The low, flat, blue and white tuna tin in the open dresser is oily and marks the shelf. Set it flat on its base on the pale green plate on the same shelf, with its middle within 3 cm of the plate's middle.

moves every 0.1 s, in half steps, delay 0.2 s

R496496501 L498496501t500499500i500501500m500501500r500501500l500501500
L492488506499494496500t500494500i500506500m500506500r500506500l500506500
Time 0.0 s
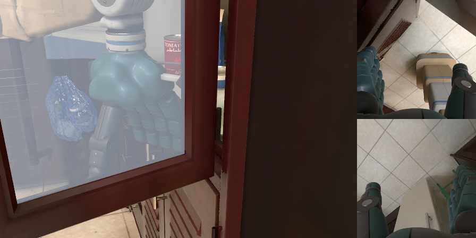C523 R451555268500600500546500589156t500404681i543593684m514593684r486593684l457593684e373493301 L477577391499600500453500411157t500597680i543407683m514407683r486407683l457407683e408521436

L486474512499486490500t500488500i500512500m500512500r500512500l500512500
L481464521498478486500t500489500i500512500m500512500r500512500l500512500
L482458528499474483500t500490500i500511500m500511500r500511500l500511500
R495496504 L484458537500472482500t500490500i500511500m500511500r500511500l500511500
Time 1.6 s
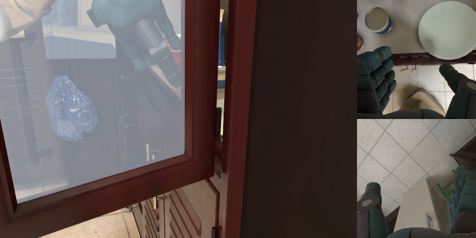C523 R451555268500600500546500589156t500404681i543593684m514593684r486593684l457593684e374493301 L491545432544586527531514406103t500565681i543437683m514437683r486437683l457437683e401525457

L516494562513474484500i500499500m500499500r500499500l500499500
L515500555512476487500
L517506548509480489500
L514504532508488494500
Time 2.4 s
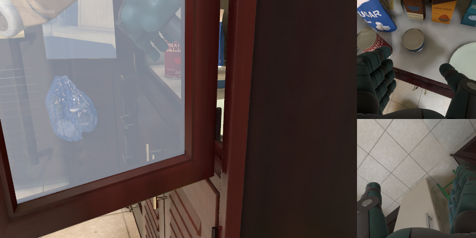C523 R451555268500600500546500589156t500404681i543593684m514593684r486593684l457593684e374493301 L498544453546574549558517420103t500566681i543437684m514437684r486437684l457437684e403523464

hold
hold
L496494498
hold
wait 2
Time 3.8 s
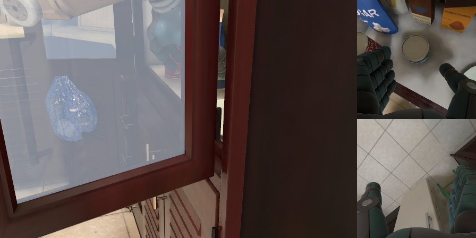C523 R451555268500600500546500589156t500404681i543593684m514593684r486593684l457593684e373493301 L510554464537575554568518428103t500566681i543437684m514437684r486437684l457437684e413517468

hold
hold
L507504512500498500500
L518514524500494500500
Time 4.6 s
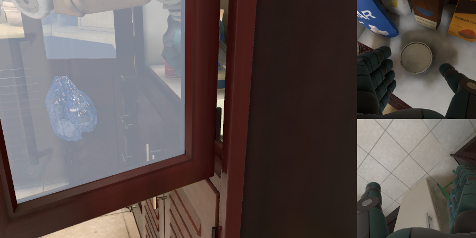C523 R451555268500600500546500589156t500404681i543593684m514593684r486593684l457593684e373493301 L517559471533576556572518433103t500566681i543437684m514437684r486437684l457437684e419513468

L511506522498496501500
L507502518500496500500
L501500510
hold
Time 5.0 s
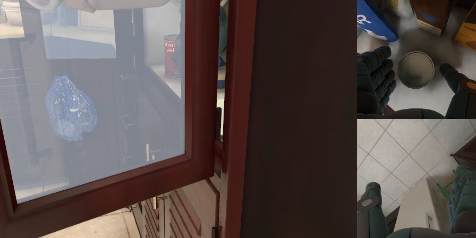C523 R451555268500600500546500589156t500404681i543593684m514593684r486593684l457593684e373493301 L521562477528578556575519436103t500566681i543437684m514437684r486437684l457437684e424509468

hold
hold
hold
hold
Lt500495500i500505500m500505500r500505500l500505500
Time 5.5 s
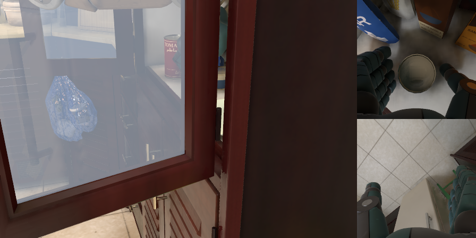C523 R451555268500600500546500589156t500404681i543593684m514593684r486593684l457593684e373493301 L522563478528577557576519437103t500566681i543437684m514437684r486437684l457437684e425508468

Lt500490500i500511500m500511500r500511500l500511500
Lt500489500i500512500m500512500r500512500l500512500
Lt500489500i500512500m500512500r500512500l500512500
Lt500489500i500512500m500512500r500512500l500512500
Lt500489500i500505500m500505500r500505500l500505500
Lt500501500i500505500m500505500r500498500l500505500
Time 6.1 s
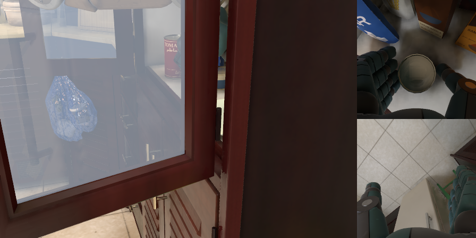C523 R451555268500600500546500589156t500404681i543593684m514593684r486593684l457593684e373493301 L522563478528577557576519437085t500558681i543447684m514447684r486447684l457447684e425508468

Lt500500499i500501500m500501500r500501500l500501500
Lt500492499i500504499m500504499r500504499l500504499
Lt500483498i500507499m500507499r500506499l500507499
Lt500478497i500509499m500509499r500508499l500509499
hold
L498488494500502500500i500509499m500509499r500509499l500509499
L500478482500506500500
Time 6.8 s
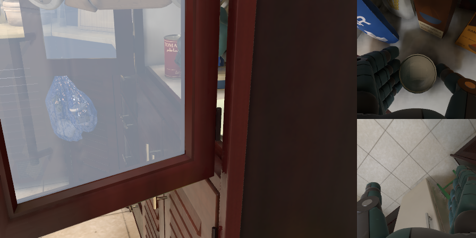C523 R451555268500600500546500589156t500404681i543593684m514593684r486593684l457593684e373493301 L522563478528577557576519437075t500554680i543454683m514454683r486454683l457454683e425508468

L505468462500510500500
L506464445500514500500
L507468431502516499500
L507478421502516499500
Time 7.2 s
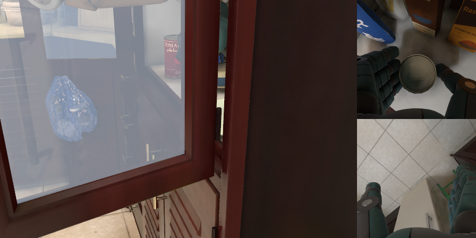C523 R451555268500600500546500589156t500404681i543593684m514593684r486593684l457593684e373493301 L523559472531578555572519433075t500554680i543454683m514454683r486454683l457454683e425509467

L506486414500516500500
L505488410500516500500
L503490411499518498500
L505488410499520498500
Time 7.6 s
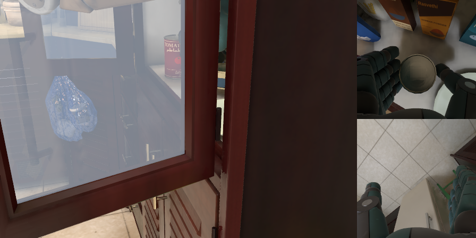C523 R451555268500600500546500589156t500404681i543593684m514593684r486593684l457593684e373493301 L526556455537577551563519425074t500554680i543454683m514454683r486454683l457454683e425510458

L503490411500520500500
L503494411500520500500
L503498414499520498500
L503500419499518498500
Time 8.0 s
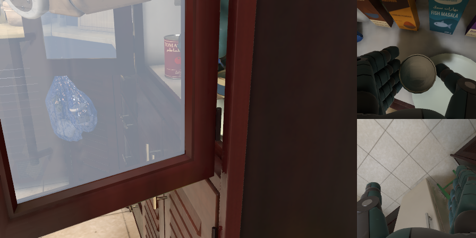C523 R451555268500600500546500589156t500404681i543593684m514593684r486593684l457593684e373493301 L527555435544577545551520416074t500554680i543454683m514454683r486454683l457454683e425511446

L500500429499516498500
L498500442500514500500
L498496460500510500500
L496496483
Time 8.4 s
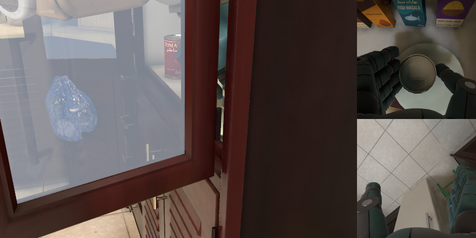C523 R451555268500600500546500589156t500404681i543593684m514593684r486593684l457593684e373493301 L529556418550577539540519410074t500554680i543454683m514454683r486454683l457454683e424511436

hold
hold
hold
hold
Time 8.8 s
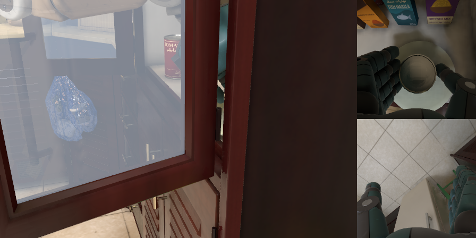C523 R451555268500600500546500589156t500404681i543593684m514593684r486593684l457593684e373493301 L529557414551577538537519409074t500554680i543454683m514454683r486454683l457454683e423511433

hold
L496494501
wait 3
L498504501
L500514503
L500516503
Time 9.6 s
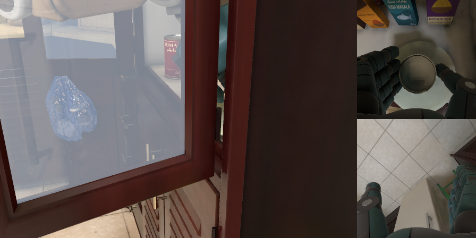C523 R451555268500600500546500589156t500404681i543593684m514593684r486593684l457593684e373493301 L529557415551577537537519409074t500554680i543454683m514454683r486454683l457454683e423511433

L498514501
L497510500
L497506500
hold
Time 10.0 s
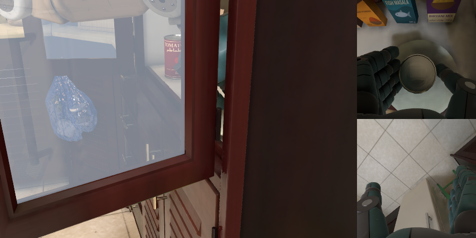C523 R451555268500600500546500589156t500404681i543593684m514593684r486593684l457593684e373493301 L529560415551577537537519409074t500554680i543454683m514454683r486454683l457454683e423511433

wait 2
L496496501t500490500i500504500m500504500r500504500l500504500
Lt500499500i500499500m500499500r500499500l500499500
Lt500501500
Lt500501500i500499500m500499500r500499500l500499500
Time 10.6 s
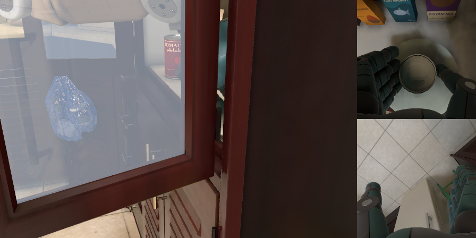C523 R451555268500600500546500589156t500404681i543593684m514593684r486593684l457593684e373493301 L529562415551577537537519409075t500554680i543454683m514454683r486454683l457454683e423511433

Lt500502500i500498500m500498500r500498500l500498500
Lt500503500i500497500m500497500r500497500l500497500
Lt500509500i500490500m500490500r500489500l500490500
Lt500509500i500490500m500490500r500488500l500490500
Lt500505500r500492500
Lt500501500
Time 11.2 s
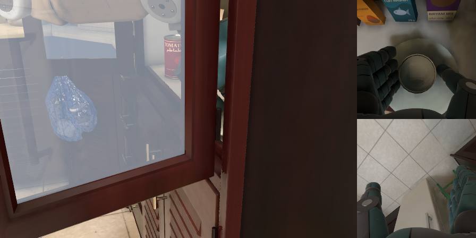C523 R451555268500600500546500589156t500404681i543593684m514593684r486593684l457593684e373493301 L529562415551577537537519409089t500560680i543446684m514446684r486446684l457446684e423511433

L490492498r500499500
L478488490499502498500
L466480484
L456474485500502497500
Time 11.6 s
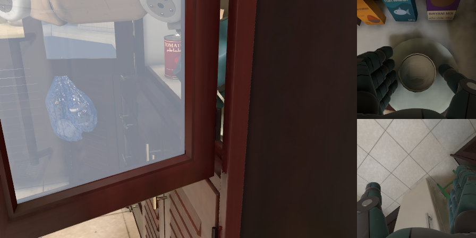C523 R451555268500600500546500589156t500404681i543593684m514593684r486593684l457593684e373493301 L528562414551577537537519409096t500563680i543441684m514441684r486441684l457441684e423511433

L448472489
L438476495
L428476498501498502500
L423474502
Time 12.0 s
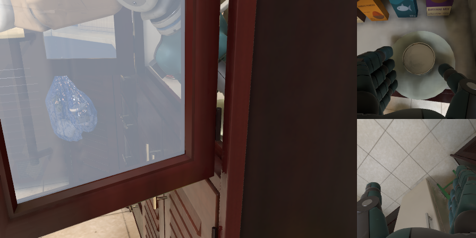C523 R451555268500600500546500589156t500404681i543593684m514593684r486593684l457593684e373493301 L519557412553577536536518408096t500563680i543441684m514441684r486441684l457441684e415517433

L426470502
L432468503501498502500
L439470502
L447476503500498503500
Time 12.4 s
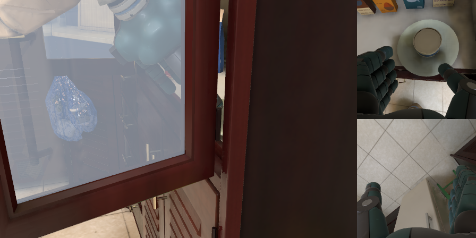C523 R451555268500600500546500589156t500404681i543593684m514593684r486593684l457593684e373493301 L503551412553577536536518409096t500563680i543441684m514441684r486441684l457441684e403523432

L461484504
hold
L497496503
hold
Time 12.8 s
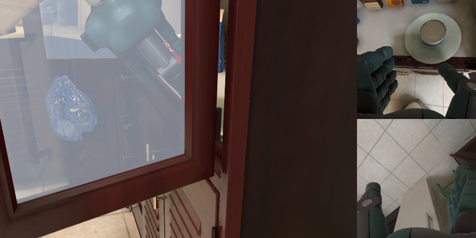C523 R451555268500600500546500589156t500404681i543593684m514593684r486593684l457593684e374493301 L493547412552577537537518409096t500563680i543441684m514441684r486441684l457441684e395526430

hold
hold
L496496501
hold
hold
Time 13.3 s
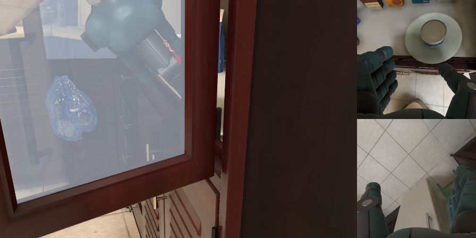C523 R451555268500600500546500589156t500404681i543593684m514593684r486593684l457593684e373493301 L494547412551577537537519409096t500563680i543441684m514441684r486441684l457441684e395526430

hold
hold
hold
hold
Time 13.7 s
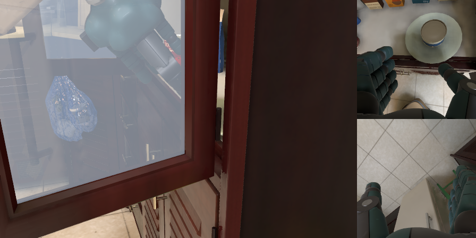C523 R451555268500600500546500589156t500404681i543593684m514593684r486593684l457593684e373493301 L493547412551577537537519409096t500563680i543441684m514441684r486441684l457441684e395526430

hold
hold
hold
hold
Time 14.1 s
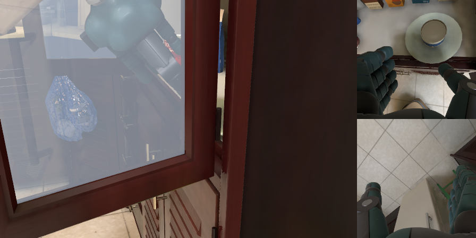C523 R451555268500600500546500589156t500404681i543593684m514593684r486593684l457593684e373493301 L493547412551577537537519409096t500563680i543441684m514441684r486441684l457441684e395526430

done
